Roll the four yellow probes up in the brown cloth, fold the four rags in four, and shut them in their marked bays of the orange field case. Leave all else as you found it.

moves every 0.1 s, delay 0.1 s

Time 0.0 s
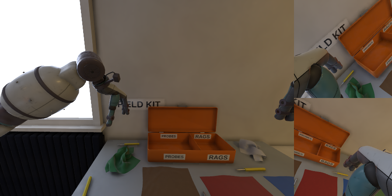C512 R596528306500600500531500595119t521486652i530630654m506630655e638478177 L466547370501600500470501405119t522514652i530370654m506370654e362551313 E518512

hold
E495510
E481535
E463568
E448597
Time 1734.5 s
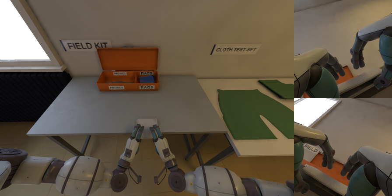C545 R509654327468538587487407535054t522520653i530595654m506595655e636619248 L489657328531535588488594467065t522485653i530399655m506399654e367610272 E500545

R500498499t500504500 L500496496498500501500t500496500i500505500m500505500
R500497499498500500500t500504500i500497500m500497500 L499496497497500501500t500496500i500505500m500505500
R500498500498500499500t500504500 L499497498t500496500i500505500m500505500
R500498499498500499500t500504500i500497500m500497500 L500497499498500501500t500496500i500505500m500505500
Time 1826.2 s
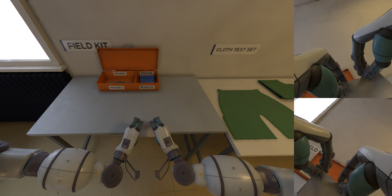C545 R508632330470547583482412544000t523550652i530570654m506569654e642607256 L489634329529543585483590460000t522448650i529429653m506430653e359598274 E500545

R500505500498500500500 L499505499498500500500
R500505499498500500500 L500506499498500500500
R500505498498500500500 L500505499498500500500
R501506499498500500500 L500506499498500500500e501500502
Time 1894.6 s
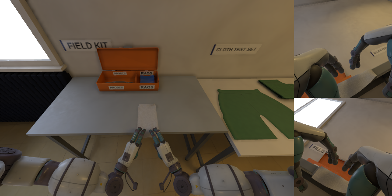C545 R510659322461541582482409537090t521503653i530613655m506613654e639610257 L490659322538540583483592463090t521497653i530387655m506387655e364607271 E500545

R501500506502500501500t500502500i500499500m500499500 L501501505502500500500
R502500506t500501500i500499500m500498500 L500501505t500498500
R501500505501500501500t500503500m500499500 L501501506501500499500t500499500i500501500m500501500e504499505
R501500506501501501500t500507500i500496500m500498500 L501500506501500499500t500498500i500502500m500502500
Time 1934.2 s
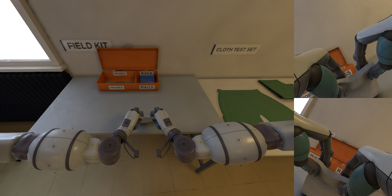C545 R509630342470575559482435574001t522549652i529569653m506570653e641573288 L489631342529575560484566426001t522450652i530430654m505429654e355584280 E500545

R500475529489500500500 L500476528488501501500
R500476530489500499500e499466512 L500476529489500501500e501469517
R501476530489500499500e498464512 L500477530489500500500e502468517
R500476530489500500500e497464511 L499478530489500500500e503469516
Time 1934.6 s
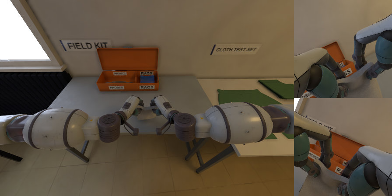C545 R509620355470584545482449584000t522549652i529569653m506570653e641557293 L489620354529584545483551416001t522450652i530430654m505429654e355569288 E500545

R500477530488500500500e495466510 L499478529489500500500e504470515
R500478531489500500500e493467511 L499478530489500500500e506471514
R500480532489500500500 L500480532489500500500e507472515
R500484534490500500500 L500484533490500500500e509475515
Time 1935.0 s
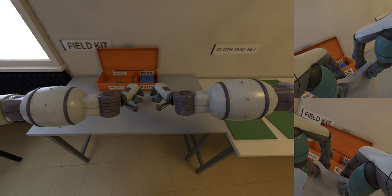C545 R509612365470590532482461590000t522549652i529569653m506570653e640546296 L489612364529590533483539410001t522451652i530430654m505429654e356560292 E500545

R500486535490500500500m500495498 L500486534490500500500e510477515
R500487535491500500500 L499487535490500500500e511478514
R501487535491501500500 L499487535491500500500e513479515
R500487535491501500500 L500488535491500500500e513480515
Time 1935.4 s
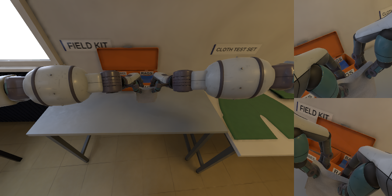C545 R509606378470593519482475595000t522549652i529569653m506570653e635535301 L489607377529593520483525405001t522451652i530430654m505429654e360550298 E500545

R500488535491500500500 L499489535491500500500e514482515
R500487536491500500500 L500488535491500500500e517483516
R500488536492500500500 L500489535491500500500e518484516
R500490536492500500500 L500491536492499500500e519487516
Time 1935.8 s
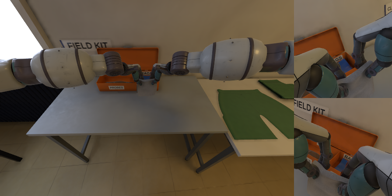C545 R508602392470595507482488598000t522549652i529569653m506570653e628525306 L488602391530595507483513402001t522451652i530430654m505429654e367542305 E500545

R501494537493500499500e477494516 L499493536493499500500
R500496537493501499500e479500515 L499496536493500500500
R500499537494501500500e478505516 L499498537494500500500
R500499537494501500500e476504516 L500499537494500500500
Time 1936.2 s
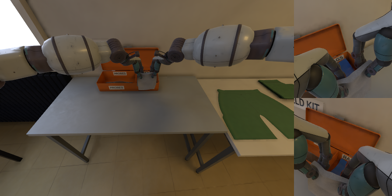C545 R508599406471595496482499598000t522549652i529569653m506570653e619521313 L488599406530595496483501401001t522451652i530430654m505429654e375538312 E500545

R501499537495500500500e475505516 L500498537494500500500
R501500537495500500500 L500499536494500501500
R501502537494500500500 L500502536494499501500
R501505537494501499500 L500505536494499500500
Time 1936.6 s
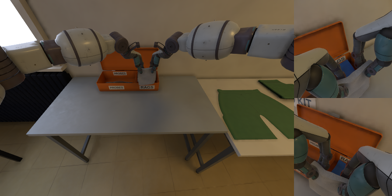C545 R508598421470595487481508598000t522549652i529569653m506570653e609524320 L488599420530595487483492402001t522451652i530430654m505429654e386538319 E500545

R500509536494501499500 L499509536494500500500
R500515533494501499500 L499515533494500500500
R500519529494500500500e463521515 L500518529495500500500
R501523519496500500500e472517510 L500523519496499501500
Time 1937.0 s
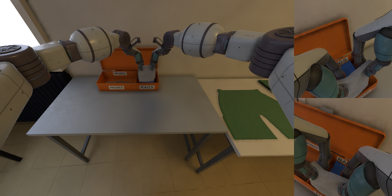C545 R508602434471593477482518597000t522549652i529569653m506570653e594533327 L488602434530593478483482403001t522451652i530430654m505429654e401543326 E500545

R500523510498501500500 L500522510497499501500
R500518503499501499500 L500518503
R500513500499500499500 L500513501500500500500
R500505500
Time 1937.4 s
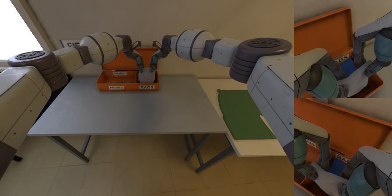C545 R508611440470591472482523596000t522549652i529569653m506570653e585540330 L488611439530591473484477404001t522451652i530430654m505429654e410548329 E500545

L500503500
hold
R501500500
hold
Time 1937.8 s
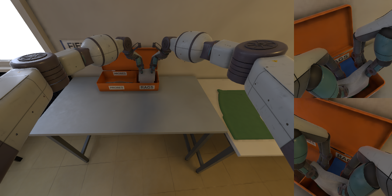C545 R508612440471591472482523596000t522549652i529569653m506570653e585540330 L488613440530592473483477404001t522451652i530430654m505429654e410549329 E500545

hold
hold
hold
hold
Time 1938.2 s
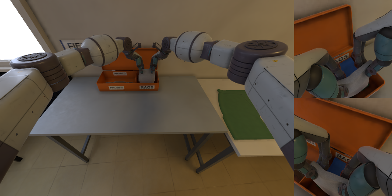C545 R508612440471591472482523596000t522549652i529569653m506570653e585541330 L488613440530592473483477404001t522451652i530430654m505429654e410549329 E500545

hold
hold
hold
hold
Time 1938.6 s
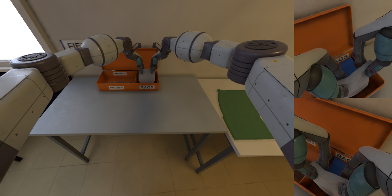C545 R508612440471591472482523596000t522549652i529569653m506570653e585541330 L488613439530592473483477404001t522451652i530430654m505429654e410549329 E500545

hold
R500502500 L499502500
R500503501 L499503500
R500505501 L499505501e501499501
R500505501 L499505501
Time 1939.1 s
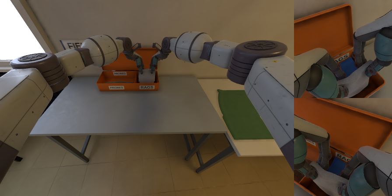C545 R508613440471591472482523596000t522549652i529569653m506570653e584541330 L488613440530592473483477404001t522451652i530430654m505429654e410550329 E500545

R501506501 L499506501
R501505502 L500506502
R501505503501501500500 L500506503
R500505503 L499505503
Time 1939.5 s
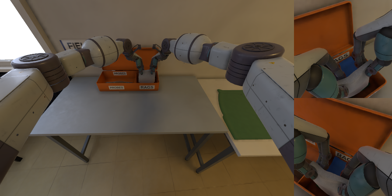C545 R508615440471591472482523596000t522549652i529569653m506570653e584542330 L488615440530592473483477404001t522451652i530430654m505429654e411550329 E500545

R500505503 L499505503
R500505503 L499504503
R501504504501500500500 L499504504501500500500
R501504505 L499504505
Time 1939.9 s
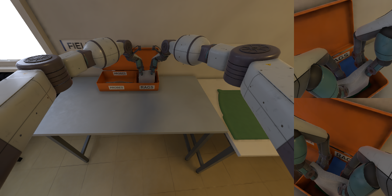C545 R508617442470592473483523596000t522549652i529569653m506570653e583544331 L488618441530592473483477404001t522451652i530430654m505429654e413551330 E500545

R501503505501500500500 L500504505
R501504505501500500500 L500504504501500500500
R501503505 L500504504
R501503505501500500500 L499504504
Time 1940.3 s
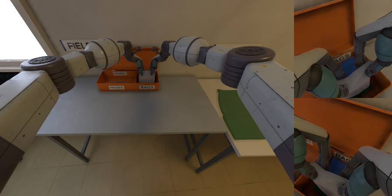C545 R508619443470592474482521596000t522549652i529569653m506570653e581545331 L488619443530592474483478404001t522451652i530430654m505429654e414552330 E500545

R500503504502500500500 L499504505501500500500
R500504504 L499504505
R501504505 L499504504502499501500
R501503505501500500500 L499504504
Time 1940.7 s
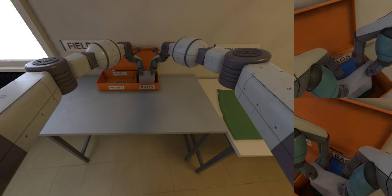C545 R508620445470592476482520596000t522549652i529569653m506570653e580547331 L488621445530592475483479404001t522451652i530430654m505429654e416554331 E500545

R501504505 L499504505502500500500
R501504505502500500500 L499504505
R501504505 L500504505501500500500
R501503504502500500500 L500504505501500501500
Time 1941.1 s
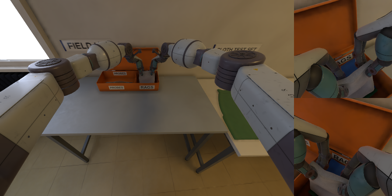C545 R508622447470593477482518597000t522549652i529569653m506570653e577549332 L488622447530593477484482403001t522451652i530430654m505429654e418555331 E500545

R500503504 L499504504502500501500
R500503504 L499504504502500500500
R500503505502500499500 L498504504
R500503505 L499504505501500500500
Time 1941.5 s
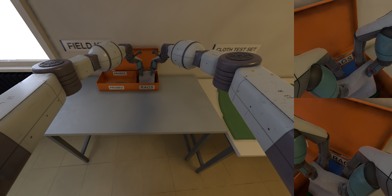C545 R508623449470593479482516597000t522549652i529569653m506570653e575551332 L488624449530593479484484403001t522451652i530430654m505429654e420556331 E500545

R501504505502500500500 L499504505502500500500
R502504504 L500504505
R501504504502500500500 L500504504502500500500
R501503504m501495498 L500503504
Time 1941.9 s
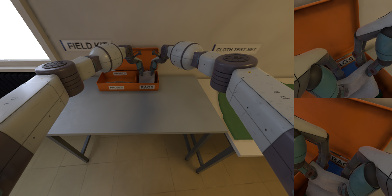C545 R508625451470593481482514597000t522549652i529569653m506570653e574552332 L488625451530593481484485402001t522451652i530430654m505429654e421557331 E500545

R500504504502500500500 L499504504502500500500
R500504505 L499504505
R501504505502500500500 L499504505502500500500
R501503505 L500504504
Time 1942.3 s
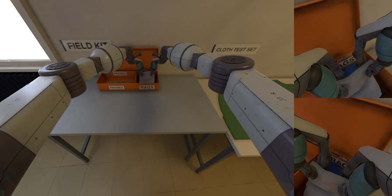C545 R508626453470594483482512598000t522549652i529569653m506570653e572553332 L488627453530594483484487402001t522451652i530430654m505429654e423559331 E500545

R501504504502500500500 L500504504502500501500
R500504504 L499504504
R501505503502500500500e497500501 L499504504502500500500
R501504504e496499500 L499505504
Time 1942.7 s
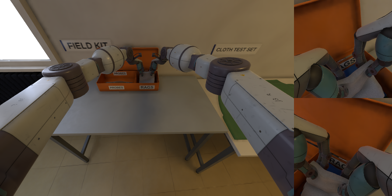C545 R508628455470594485482510598000t522549652i529569653m506570653e571555332 L488628455529594485484490402001t522451652i530430654m505429654e425560332 E500545

R501504504502500499500e498501500 L500505504502500500500
R501505504502500500500 L500505503502500500500
R501505504502500500500 L499505504502500500500
R500503504502500500500 L499504504502500500500
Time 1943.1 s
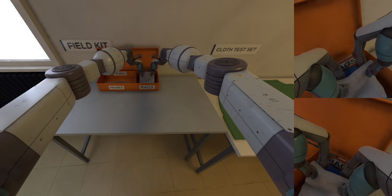C545 R508630456470595487482508598000t522549652i529569653m506570653e569556333 L488630456530595487484492402001t522451652i530430654m505429654e426561332 E500545

R500503504502500500500 L499505504502500500500
R500504503502500500500 L499504504502500500500
R501505503502500500500 L499504504502500500500
R501504504 L499504503502500500500
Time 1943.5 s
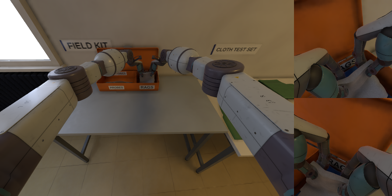C545 R508631458470595490482505598000t522549652i529569653m506570653e568557332 L488632458530595490483495402001t522451652i530430654m505429654e428562331 E500545

R501504504502501500500 L500504503502500500500
L499503502
hold
R501500500 L500501500
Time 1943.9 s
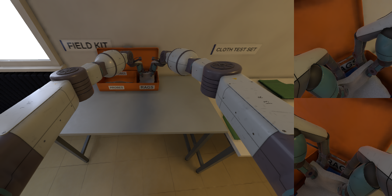C545 R508633459470595492483503598000t522549652i529569653m506570653e567559332 L488634459530595492483497401001t522451652i530430654m505429654e428564331 E500545

hold
hold
hold
hold
R501500500
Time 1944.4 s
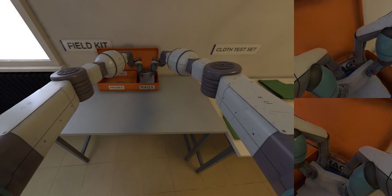C545 R508633460470595492483502598000t522549652i529569653m506570653e567559332 L488634459530595492483497401001t522451652i530430654m505429654e429564331 E500545

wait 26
R501500500501499500500 L500500500501500500500
R501500501502499500500 L500500501503500500500e494497499
R501501502504500500500 L500501502504500501500e491497498
R500501502506500500500 L499501502506499501500e488499498
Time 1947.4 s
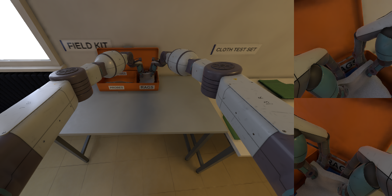C545 R508633460470595494482501598000t522549652i529569653m506570653e567559332 L488634460530595495483500401001t522451652i530430654m505429654e428564331 E500545

R501503502507500500500 L500503502507499500500
R500501503509500500500 L499501504509500500500
R500502503509500500500 L500503503509500500500
R500503502509499500500 L500504502509500500500
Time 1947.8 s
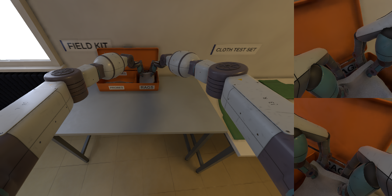C545 R508635462471595506482489598000t522549652i529569653m506570653e574559331 L488635462529596506484511402001t522451652i530430654m505429654e422565330 E500545

R500501503509499500500 L500501503509500500500
R500501502509500500500 L500501503509500500500e488499498
R500501502508500501500e508494500 L499501503508500499500
R500501501506500501500 L499501502507500499500
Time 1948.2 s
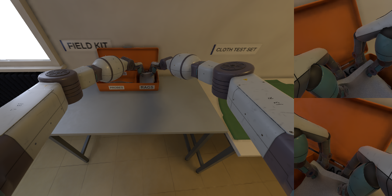C545 R508635463471594517482477596000t522549652i529569653m506570653e578557331 L488635463529594518484523404001t522451652i530430654m505429654e417564329 E500545

R500499501504500500500 L500501501505500500500
R500500500503500500500 L500501500503500500500
R500501500
hold
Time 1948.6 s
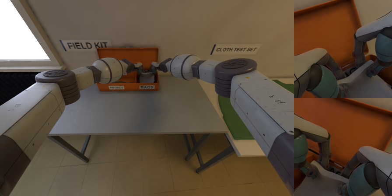C545 R508635464470593522482472594000t522549652i529569653m506570653e578556331 L488636464529593522484528405001t522451652i530430654m505429654e416565329 E500545

L500500500
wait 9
R500499499 L500499500
R500498499498500500500 L500498499499500500500
R500497498497500500500 L500497498497500500500
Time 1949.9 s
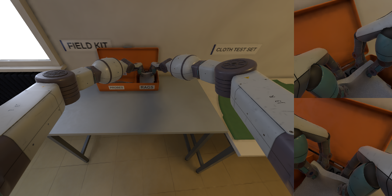C545 R508635464470593522482472594000t522549652i529569653m506570653e578556331 L488636464529593522484528405001t522451652i530430654m505429654e416565328 E500545

R500496497496500500500 L500496497496500500500
R501495497496500500500 L500495497496501500500
R501495497496500500500 L500495497496501500500
R500495497496500500500 L499496497495500500500
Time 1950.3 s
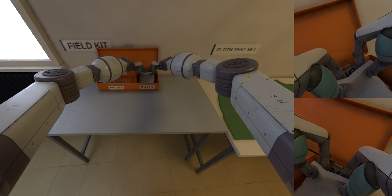C545 R508633463470594517482477596000t522549652i529569653m506570653e579555331 L488634463529594518484524404001t522451652i530430654m505429654e416564329 E500545

R500495497495500500500 L500496497495500500500
R500495497495500500500 L500495497495500500500
R500495497496500500500 L500495496496500500500
R500495497496500499500 L500495496496500500500
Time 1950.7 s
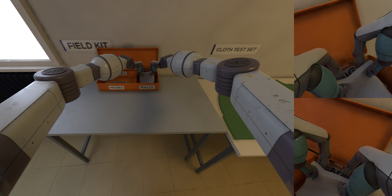C545 R508631461470595511482483597000t522549652i529569653m506570653e579555331 L488632461530595512484517403001t522451652i530430654m505429654e416563329 E500545

R500495497496500499500 L500495496496500500500e502492502
R500495497496500500500 L500495497496500500500e503492502
R500495496496500500500 L500495497496500500500e502494502
R500496496496500500500 L500497496496500500500
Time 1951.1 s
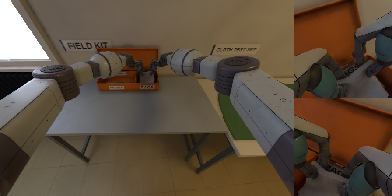C545 R508630460471595506482489598000t522549652i529569653m506570653e578554331 L488630460530595507484512402001t522451652i530430654m505429654e417560330 E500545

R500495496497500500500 L500495497497500500500
R500494497497500500500 L500494497497501500500
R500495496497500500500 L500495496497501500500
R500496496497500500500 L500496496497500500500
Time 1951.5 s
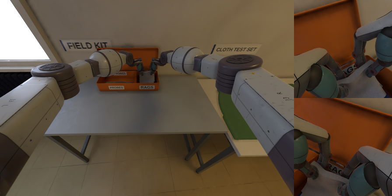C545 R508628458471596501482493598000t522549652i529569653m506570653e579552331 L488629458530595502484507402001t522451652i530430654m505429654e417559330 E500545

R501496496497500500500 L500495496497500501500
R501496497497500500500 L500495496497500501500
R501496497497500500500 L500495496497500500500
R500496496 L500496496497500500500
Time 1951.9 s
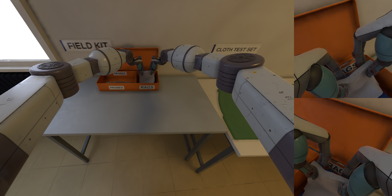C545 R508626456470595497482497598000t522549652i529569653m506570653e579551331 L488627456529596498483503401001t522451652i530430654m505429654e416557330 E500545

R500495496498499500500 L500496496497500500500
R500495496497499500500 L500495496497500500500
R500495496497500500500 L500496496
R499495497497500500500 L499496497498500500500
